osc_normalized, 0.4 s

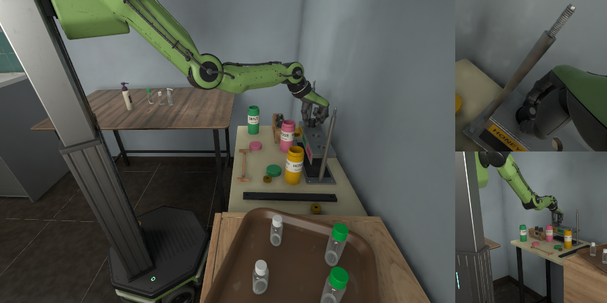R 641 -344 900, 3 -1 -100, 90 -44 3, 18, tips 15 27 124, 24 61 125, 6 59 123, -10 43 56. Base. Camera -9 -865 1292, 40 74 -55, 86 -50 -6

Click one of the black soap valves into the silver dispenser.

[0.008, -0.002, 0.040, 0.000, 0.000, 0.000, 0.92, -0.012, -0.119, 0.033, 0.012, 0.052, 0.017, 0.001, 0.051, 0.016, 0.000, 0.000, 0.000, 0.000, 0.000, 0.000]
